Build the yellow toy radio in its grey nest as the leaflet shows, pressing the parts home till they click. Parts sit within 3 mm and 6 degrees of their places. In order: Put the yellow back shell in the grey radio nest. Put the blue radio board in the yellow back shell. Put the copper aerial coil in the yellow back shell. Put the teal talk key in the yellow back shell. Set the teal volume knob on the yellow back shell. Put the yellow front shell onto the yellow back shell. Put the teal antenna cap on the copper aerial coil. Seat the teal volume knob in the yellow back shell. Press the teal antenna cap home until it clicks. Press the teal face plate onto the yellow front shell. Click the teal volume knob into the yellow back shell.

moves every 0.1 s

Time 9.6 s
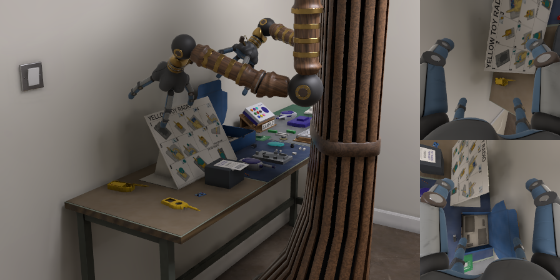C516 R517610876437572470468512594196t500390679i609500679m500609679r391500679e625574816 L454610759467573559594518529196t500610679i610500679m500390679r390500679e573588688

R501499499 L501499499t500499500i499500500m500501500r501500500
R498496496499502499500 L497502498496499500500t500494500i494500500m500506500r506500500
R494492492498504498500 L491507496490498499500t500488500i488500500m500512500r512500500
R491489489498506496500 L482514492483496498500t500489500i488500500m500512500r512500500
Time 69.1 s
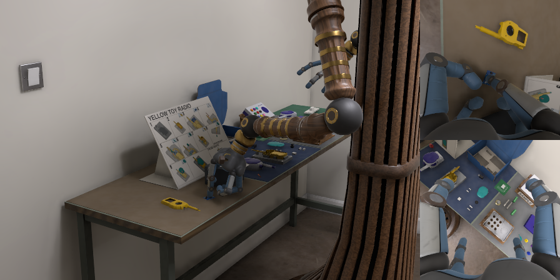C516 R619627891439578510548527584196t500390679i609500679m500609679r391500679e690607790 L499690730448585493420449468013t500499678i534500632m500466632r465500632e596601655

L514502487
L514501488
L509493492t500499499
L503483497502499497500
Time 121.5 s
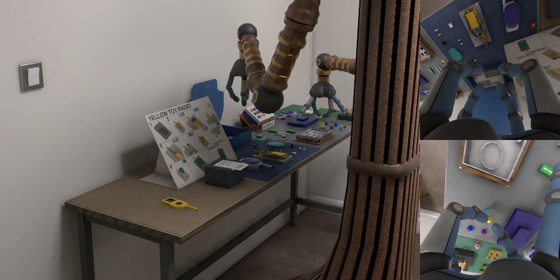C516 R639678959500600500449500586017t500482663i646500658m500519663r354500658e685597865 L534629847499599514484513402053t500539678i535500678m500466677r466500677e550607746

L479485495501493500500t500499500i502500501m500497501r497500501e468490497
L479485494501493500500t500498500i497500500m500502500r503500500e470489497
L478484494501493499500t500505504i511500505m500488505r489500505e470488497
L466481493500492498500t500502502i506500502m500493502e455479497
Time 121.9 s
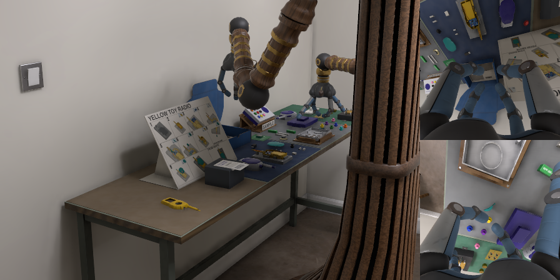C516 R639678959500600500449500586017t500482663i646500658m500519663r354500658e685597865 L524622845497599515495515401050t500536678i534500678m500467678r467500678e537603744

L452479492497490498500e442470497
L443481491494490496500e440463500
L441485491493491494500e445459503
L440487492492492493500e452458505
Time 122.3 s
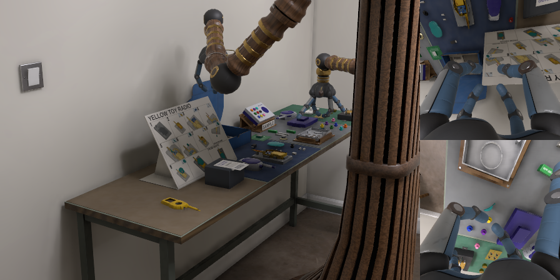C516 R639678959500600500449500586017t500482663i646500658m500519663r354500658e685597865 L499615842502600505510505401055t500537679i537500679m500463679r463500679e512589743

L442490492491493493500e459457509
L450493493491495493500e463457510
L459497494492496494500e468458508
L470501495495497496500e476466506
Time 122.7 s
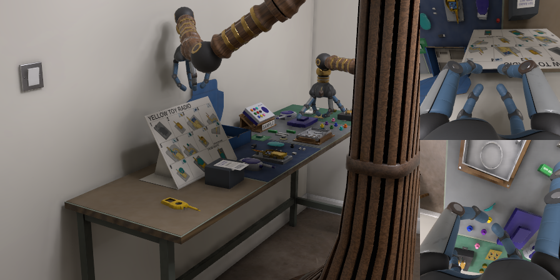C516 R639678959500600500449500586017t500482663i646500658m500519663r354500658e685597865 L478613840512599492518490402055t500537679i537500679m500463679r463500679e496570746

L481505496497498497500e484476503
L492510497e489485501
L498511498e493491498
L500507498e496495499
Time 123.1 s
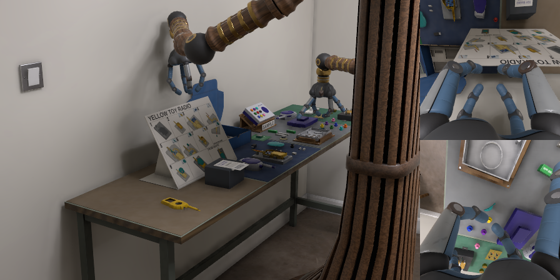C516 R639678959500600500449500586017t500482663i646500658m500519663r354500658e685597865 L475618839514598490519488403055t500537679i537500679m500463679r463500679e491563745

hold
hold
L501499499
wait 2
R501505499 L504506496e498497499
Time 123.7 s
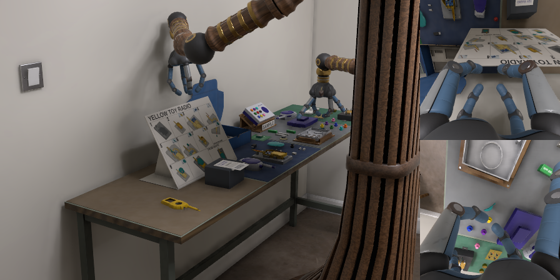C516 R639678959500600500449500586017t500482663i646500657m500519663r354500658e685597865 L475618839514599491519488403055t500537679i537500679m500463679r463500679e490563745

R501513499 L507513493e496497494
R500521499500499500500 L508516491500501500500e499502493
R500525499 L509516491e503508495
R500524499500500500500 L509515493e505509496
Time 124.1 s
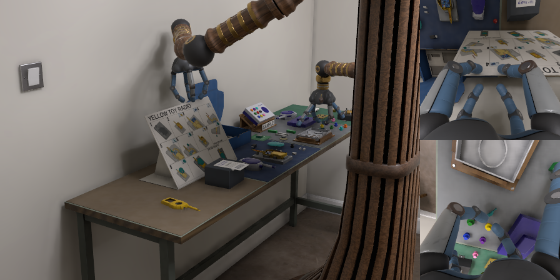C516 R639688959500600500449500586017t500482663i646500657m500519663r354500658e682597866 L479626836514599490518488402055t500537679i537500679m500463679r463500679e490564741

R501520499 L507514494
R501514499 L507512494
R500508498 L506510495
R500503498 L504505496
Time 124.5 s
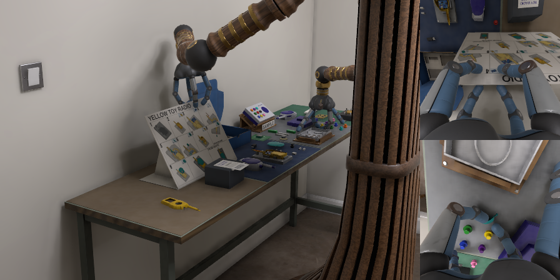C516 R639694959500600500449500586017t500482663i646500657m500519663r354500658e680597867 L481631835514599490518488402055t500537679i537500679m500463679r463500679e492568739

hold
hold
hold
Rt500505500m500495500
hold
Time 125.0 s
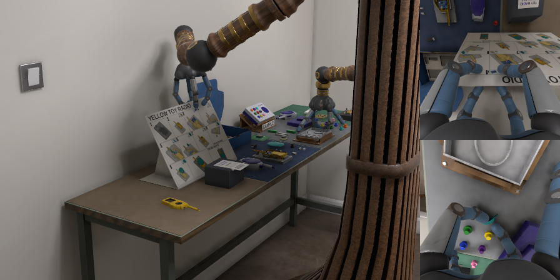C516 R639694959500600500449500586013t500484663i646500657m500517663r354500658e680597867 L481631834514599490518488402055t500537679i537500679m500463679r463500679e492568739

Rt500505500m500495500
Rt500505500m500495500
Rt500505500m500495500
Rt500501498i499500501m500496497r501500501
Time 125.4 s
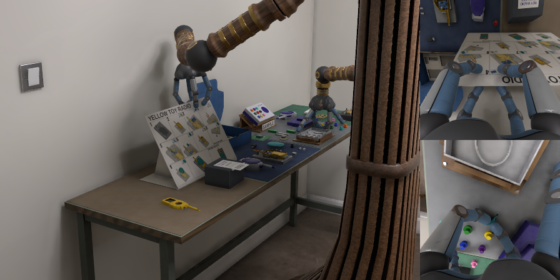C516 R639694959500600500449500586005t500488664i646500658m500513665r354500658e680597867 L481631834514599490518488402055t500537679i537500679m500463679r463500679e492568739

Rt500503495i495500504m500493493r507500506 L500500499
Rt500503496i493500506
Rt500503498i492500506m500497497r508500506
Ri492500506r507500505
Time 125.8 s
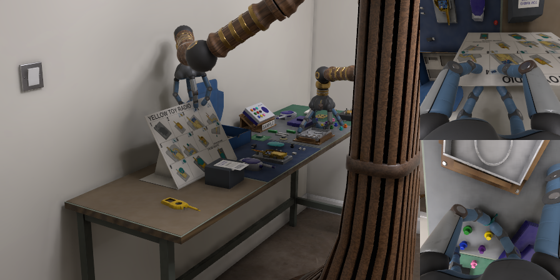C516 R639694959500600500449500586006t500488662i638500664m500513662r362500664e680597867 L481631835514599490518488402055t500537679i537500679m500463679r463500679e492568739

Ri493500505r507500505
Ri494500504m499496497
hold
hold
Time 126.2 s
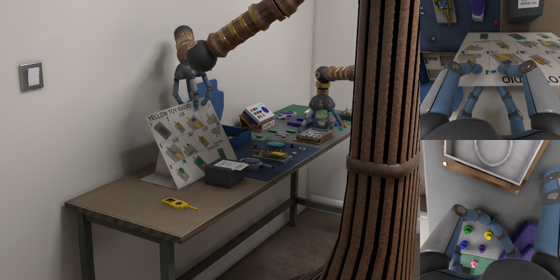C516 R639694959500600500449500586006t500488662i634500667m500513662r365500667e681597867 L481631834514599490518488402055t500537679i537500679m500463679r463500679e492568739

hold
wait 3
R500496499 Lt500495500i495500500m500504500r505500500
R500491499
R500487498 Lt500495500m500504500r506500500
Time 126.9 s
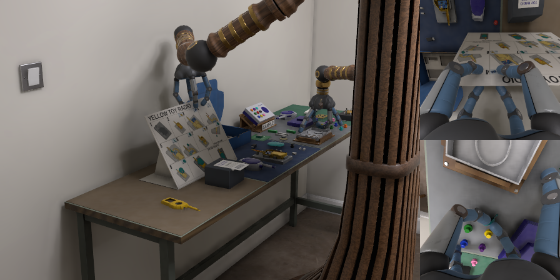C516 R639693959500600500449500586006t500488662i632500668m500513662r368500668e681597866 L481631835514599490518488402049t500533679i534500679m500465679r466500679e492568739

R500484498 Lt500495500i495500500m500505500r506500500
R500483499i501500500 Lt500495500i495500500r506500500
R501485499 Lt500495500i495500500m500505500r506500500
R501491499 Lt500495500i495500500m500505500r506500500
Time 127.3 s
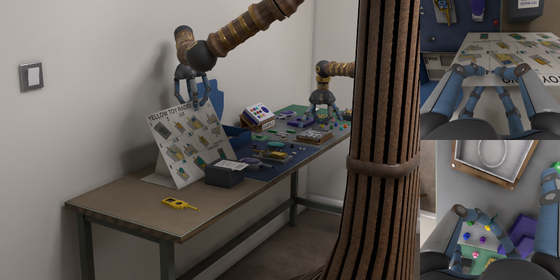C516 R639686959500600500449500586006t500488662i633500668m500513662r368500668e683597866 L481631834514599490518488402038t500527679i528500679m500470679r473500679e492568739

Lt500495500i495500500m500505500r506500500
R500498499 Lt500495500i495500500m500505500r506500500
Ri501500499m500496498 Lt500495500i495500500m500505500r506500499
Lt500495500i495500500m500505500r506500499
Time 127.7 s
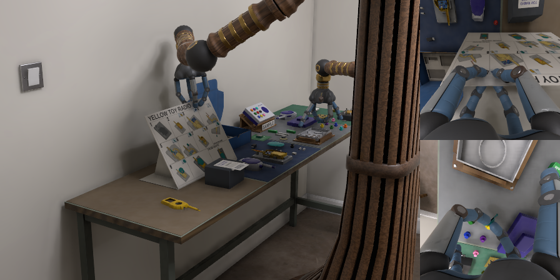C516 R639686959500600500449500586006t500488662i633500668m500513662r368500668e683596866 L481631835514599490518488402026t500521679i523500679m500476679r480500679e492568739

Lt500495500i495500500m500505500r506500500
Rt500503498i499500500m500495497 Lt500494500i494500500m500505500r505500500
Ri497500502m500494496r502500501 Lt500494500i494500500m500506500r505500500
Rt500504497i495500503m500493495r504500502 Lt500500499i494500500m500506500r506500500
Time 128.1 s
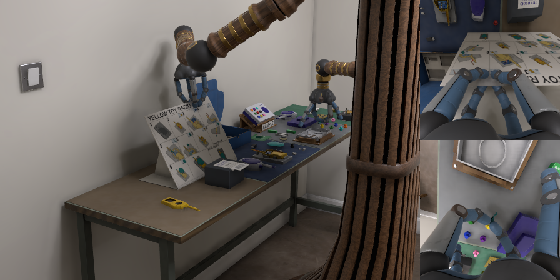C516 R639685959500600500449500586004t500488662i632500668m500512662r369500669e683596866 L481631834514599490518488402014t500515680i517500680m500482679r485500679e492568739

Rt500505497i494500503r505500503 Li494500500m500506500r501500500
R500498499t500505496i494500504m500492494r505500503 L500500498i499500499m500506499
R500493498t500506496i494500503m500491494r506500503 L495499491t500497499i495499497m500504498r506501497
R498486496501499500500t500506495i494500503m500490493r506500503 L490499483t500492497i489499494m500509494r513501494
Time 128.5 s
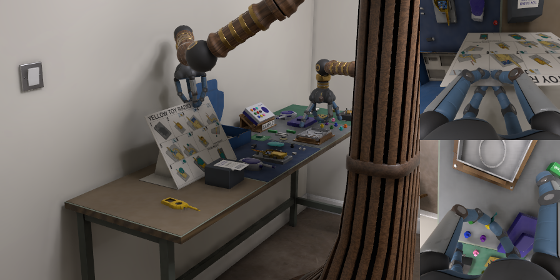C516 R639685959500600500449500586004t500488663i625500672m500512662r375500672e684596866 L481631834514599490518488402010t500516679i515501680m500486680r486499680e492569738

R491483491505496500500t500507495i494500503m500489492r506500503 L486499476t500489495i483499491m500514491r518501491
R484483483508494500500i495500503r506500503e500514475 L485499474t500493496i487499493m501512492r514501492
R477483476511492501500e497519464 L486499475e494497483
R472483472513489501500i497500502r504500502e496520458 L487499478i490498494m501513493e489489483
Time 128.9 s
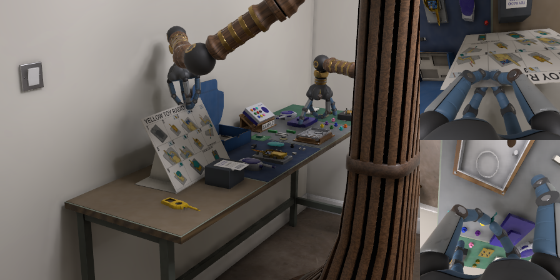C516 R632677953499599511442490581004t500489663i618500676m500512663r382500676e684602854 L474631824514599491518488402008t500513678i512502679m499486679r489498679e490569729

R469484470513487501500e496517458 L487499479t500493496i488497493m501515492r515502491e489487484
R469486468512487501500i498500501e499512463 L488500479t500492495i487497492m502516490r516502490e493493486
R469487467511486500500 L488499480t500490495i486497491m502518489r518502489
R468488461509483500500 L487499478m502516490
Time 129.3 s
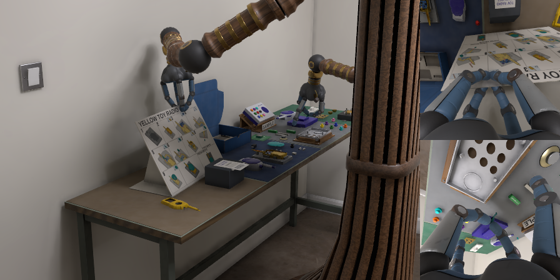C516 R618671941494595530427476564004t500489663i616500677m500512663r384500677e685608836 L468631815514599490518488402008t500513678i511501678m499486679r489498679e487566721

R466490455507481499500e523494487 L486499476i486496492
R467493451505479498500e526490497 L485499474t500491495
R468496449503477497500e523489504 L484499474
R471499448502476496500 L484500474
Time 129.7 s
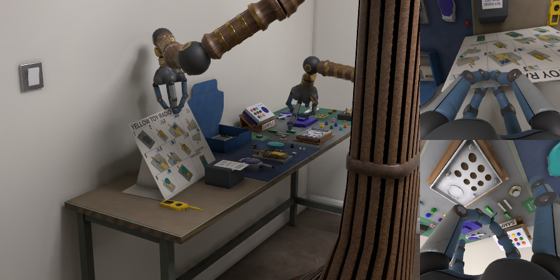C516 R603668921487592536410473536004t500489663i616500677m500512663r384500677e696604833 L461631805514598490518488402008t500513678i511501678m498485679r488498679e487566713

R472500447501475496500 L485500474
R473500447500475496500 L485499474
R474500447499475496500e505492518 L484499474e498495483
R475500447499475495500e502493521 L484499475
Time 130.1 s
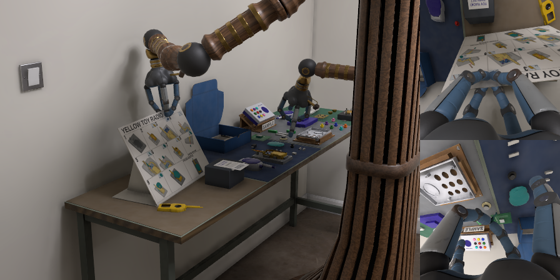C516 R590668898480593531402479499004t500489663i616500677m500512663r384500677e702600838 L454631794514598490518488402008t500513678i511501678m498485679r488498679e486566705

R476500447500475496500e497495521 L484499475i487496493m504517491
R475500447499475496500e491499520 L485499475
R476500447498475495500e484502519 L485499475
R475500447498475494500e477506518 L486499477t499491495i488495492m504517490
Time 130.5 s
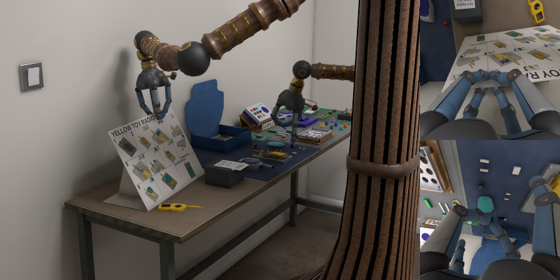C516 R579668874477595522408486463004t500489663i616500677m500512663r384500677e699598846 L447631783515598490518488402008t500513678i511501678m498485679r488498679e486565698

R475500447497476493500e469510515 L489499482
R475501446496476490500e458515510 L494499489
R474502448495477488500e449519502
R475504452495479486500
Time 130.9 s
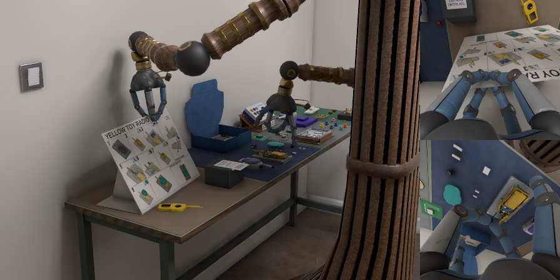C516 R567669850485598510426495432004t500489663i616500677m500512663r384500677e682604851 L444631778515598490518488402008t500512678i511500678m498485679r488498679e486564695

R477505456496481486500
R483506465497485488500 Lt499491495i488494493m505517490
R489507477498490491500
R496510489499495495500
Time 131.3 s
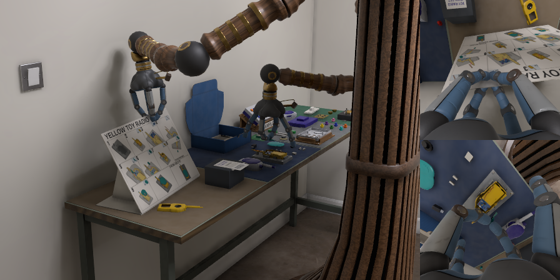C516 R559672835502600503444504417004t500489663i616500677m500512663r384500677e662612843 L443631778514598490518488402008t500512678i511500678m498485679r488498679e486564695

R500512497
R501509501
Lt499491495i488493493r519502488
hold
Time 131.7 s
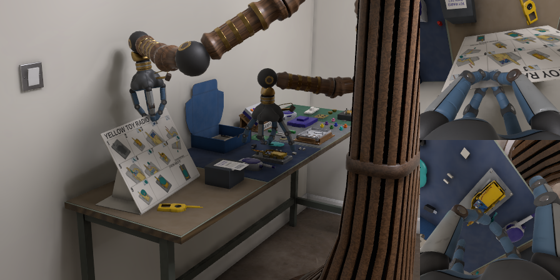C516 R559675834503600503445504416004t500489663i616500677m500512663r384500677e661612842 L444631778514598490518488402008t500512678i511500678m498485679r488498679e486564695

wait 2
Lt499491495
R502500501 L503499502t499491495i489493493m506517489
Lt499491495
R502500501 Lt499491495
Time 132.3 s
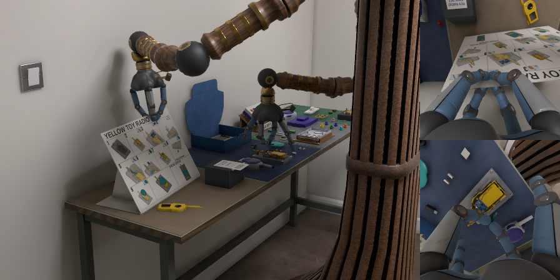C516 R559675834503600503445504417004t500489663i616500677m500512663r384500677e661612842 L444631778515598490518488402008t500512678i511500678m499485679r489498679e486564695

Lt499491495
Rt500507494m500490493 Lt499492495
Lt499493496i490496495m504515492r517502490
R501506500e497500502 Lt499497498i496497498m502506497r507501496
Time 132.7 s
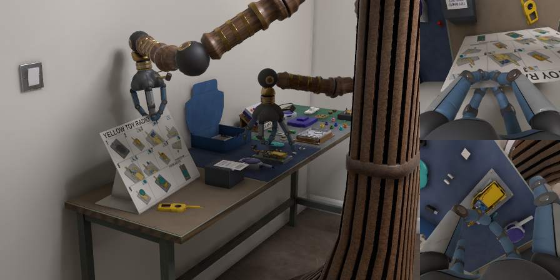C516 R559675834503600503445504417004t500489663i616500677m500512663r384500677e661612842 L444631778514598490518488402008t500512678i511500678m499485679r489497679e486564695

R502514501501499499500 Lt500501500i501500500m500499500r499500500
R503518501 Lr499500500
R502519501501500499500 Lt500502500i502500500m500499500r499500500
R501516501 Lt500502500i502500500m501498500r498500500
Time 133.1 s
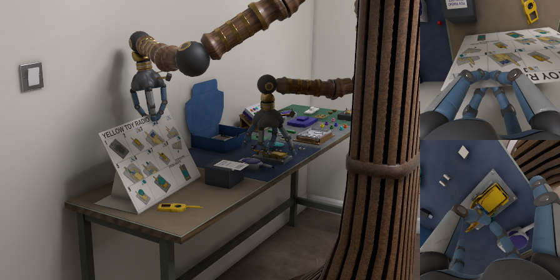C516 R560683835505600504446506416004t500489662i616500677m500512663r384500677e661612842 L444631779514599490518488402011t500514678i513500678m498483680r486497680e487564695

R501511499 Lt500505500i505500500m501496499r495501499
R502506500 L499493502t500512501i511500500m501489499r487502499
R502504500 L495485505t500516500i516500500m501485499r483502499e490486506
L495478508500500501500t500515501i517500501m501485500r483502500e485475504
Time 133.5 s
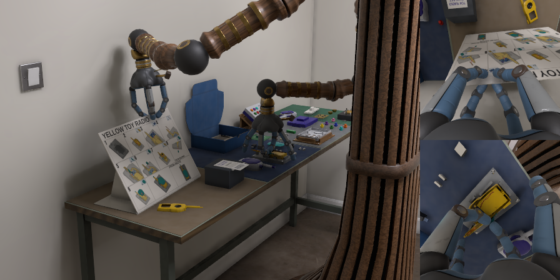C516 R560686835505600505446506416004t500489662i616500677m500512663r384500677e660612842 L443628779514599490518488402032t500525678i522500678m499474678r476499678e485562696

L497475510501500502500m501491501e488478503
L509477514504500506500r495501501e497493496
L524481517506500510500
L534484518507500513500
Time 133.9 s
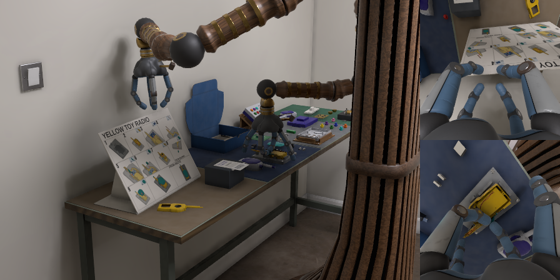C516 R560687835505600505446506416004t500489662i616500677m500513663r384500677e660612842 L446619785505600495519495402050t500534679i534500679m500465679r465500679e483558693

L536485518508500513500
L530489515507500510500
L522492511505500507500
L512496507503500504500
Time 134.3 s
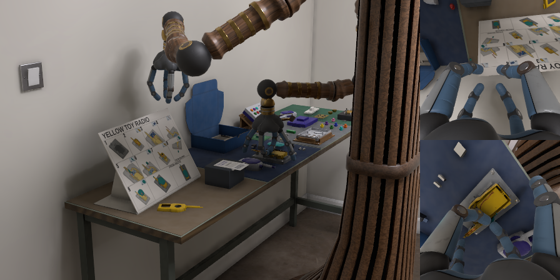C516 R560687835505600505446506416004t500489662i616500677m500513663r384500677e660612842 L458614792488599506519508402050t500534679i534500679m500465679r465500679e487563688

L505498503
Rm500489491
hold
Li501500500
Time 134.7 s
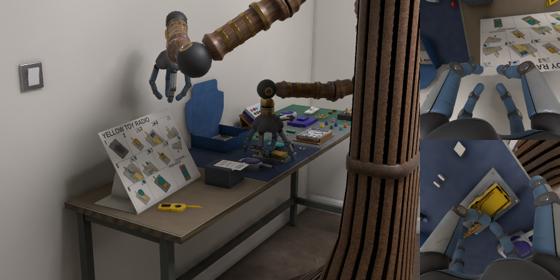C516 R560687835505600505446506416004t500489662i616500677m500513663r384500677e660612842 L459614793487599507518509402050t500534679i534500679m500465679r465500679e488564688

Lt500508502i512500504m500493502r488500503
Lt500530507i539500507m500471506r463500507
Lt500553505i584500494m500445504r416500495
Lt500561498i586500483m500437498r414500483
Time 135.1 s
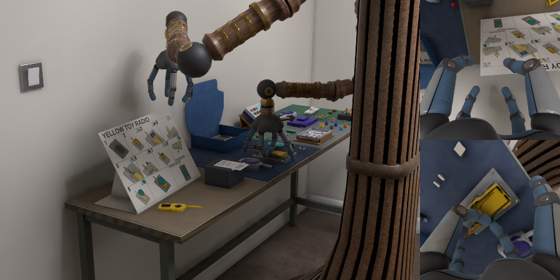C516 R560687835505600505446506416004t500489662i616500677m500513663r384500677e660612842 L459614793488599507518509402109t500566686i576500686m500437685r425500687e488564688

Lt500542494i567500474m500453494r432500473
Lt500524494i533500480m500476494
Li516500487r483500487
hold
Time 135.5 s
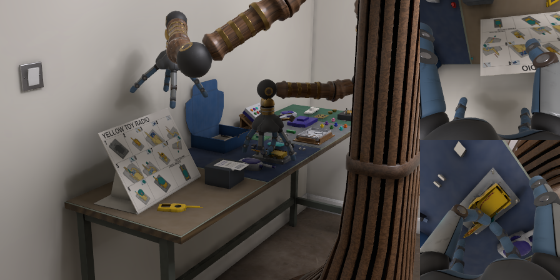C516 R560687835505600505446506416004t500489662i616500677m500513663r384500677e660612842 L459614793488599507518509402196t500610679i642500661m500391679r358500660e488564688

Lt500500499
Lt500500499m500503500
Lt500489504m500508503
Lt500489504
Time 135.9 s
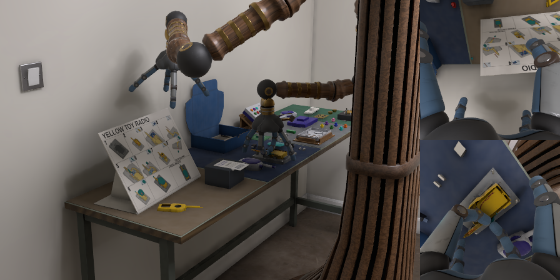C516 R560687835505600505446506416004t500489662i616500677m500513663r384500677e660612842 L459614793488599507518509402195t500608680i646500657m500394680r354500658e488564688

Lt500489504m500508502
Lt500489503m500508502
Lt500489503m500508502
Lt500489503m500508502
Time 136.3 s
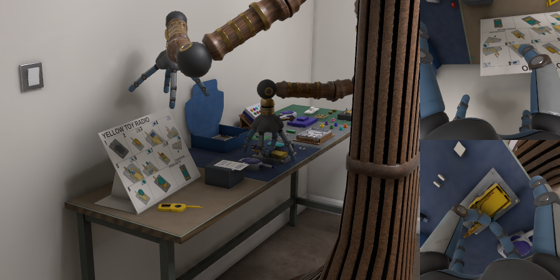C516 R560687835505600505446506416004t500489662i616500677m500513663r384500677e660612842 L459614793488599507518509402170t500592685i646500657m500403683r354500658e488564688

Rt500506496m500488491 Lt500489502m500508501
Lt500488502m500508502
Lt500488501m500508501
Lt500488501m500508501
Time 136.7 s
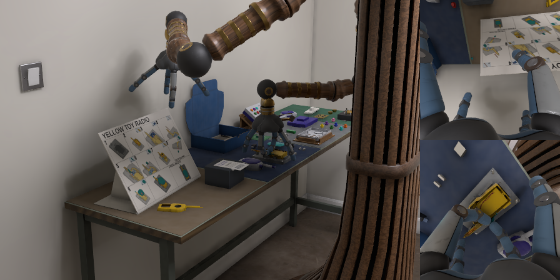C516 R560687835505600505446506416004t500489662i616500677m500512663r384500677e660612842 L459614793488599507518509402145t500578687i646500657m500413685r354500658e488564688

Lt500488501m500508501
Lt500488500m500508501
Rt500503498m500494496 L502500498501497501500t500521491m500483494
Rt500500499m500499500 L504502495503491503500t500520490m500486493e507507492
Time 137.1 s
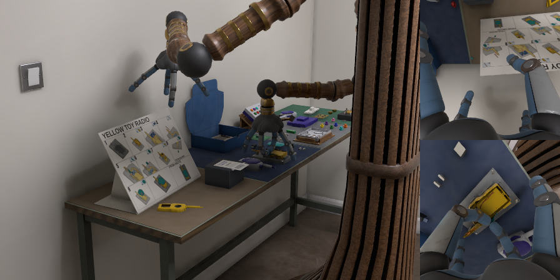C516 R560687835505600505446506416004t500489662i616500677m500512663r384500677e660612842 L459614793487599507520510403133t500570686i646500657m500418685r354500657e488564687

R501499500t500499500m500501500 L507504491506484505500t500510492m500491494e515516485
Rt500498500m500502500 L510505487509478506500t500492497m500504497e525526481
Rt500497500m500503500 L512507485511474505500t500486500m500510499e532532481
Rt500496500i502500499m500504500r498500499 L511507485511473504500t500489500m500512500
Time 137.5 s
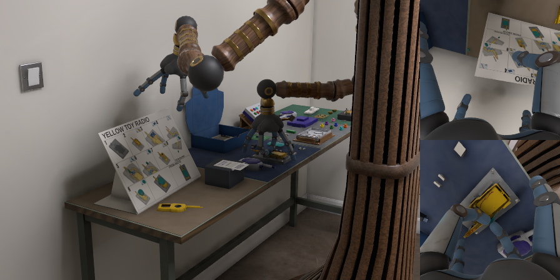C516 R560686835505600505446506416008t500487662i616500677m500514663r384500677e660612842 L462616788476596514548524416142t500575679i646500657m500413679r354500657e499575679

R501497500i515500491r485500492 L511508485511473503500t500497500m500512500
R501491500i517500490r483500491 L511508484511472501500m500512500
R500484500500498501500i517500490r483500490 L512508484511472499500t500500501m500512500
R498480499500496503500i514500491r485500489 L512508483511473498500t500495500m500512500
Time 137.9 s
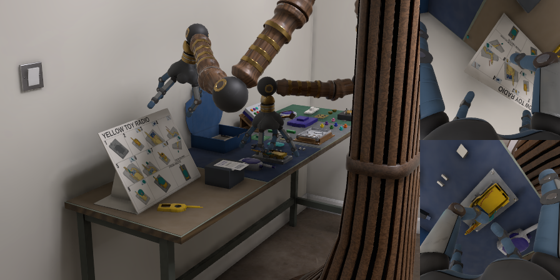C516 R560683835504600505447506416014t500484662i632500668m500517663r368500668e661612842 L466620781468593518578537449124t500571679i646500657m500428679r354500657e517590674

R495477498499492507500t500499501i512500491r488500490e506495513 L512508482510473498500t500489500m500512500e542526498
R491474496499487511500i508500493r491500493 L512508481510473497500t500488500m500512500e542524500
R490475496499486513500r495500496 L513508479509473496500t500488500m500512500e544523503
R492480497498488511500i505500496 L514507477509472495500t500488500m500512500e543520504
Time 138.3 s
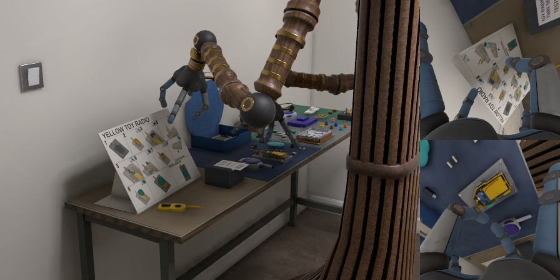C516 R555672833489599503461499408014t500483663i641500662m500517663r354500658e665609849 L470624772465592519592537491096t500558679i646500657m500443679r354500657e538602673

R494487499499492507500 L513506476508472494500t500487499m500512499e532511497
R497494499499497503500 L511505476508472494500t500487494m500512494e514498483
Ri501500499 L509504476508472495500t500488489m500512490e501489473
L508503476508472495500t500490487m500511487e497487472
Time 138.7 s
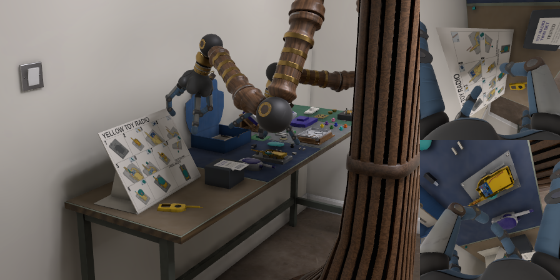C516 R553669833483599501468495405014t500483663i646500657m500517663r354500658e667608852 L475626762464592516589528536063t500541673i646500657m500459673r354500657e547602666

L507502476508472495500t500489490m500512490e497485472
L508501477508473495500t500490495m500511494e498483471
L508501479508476497500m500511498e500483473
L507501483506482499500m500507499e502486476
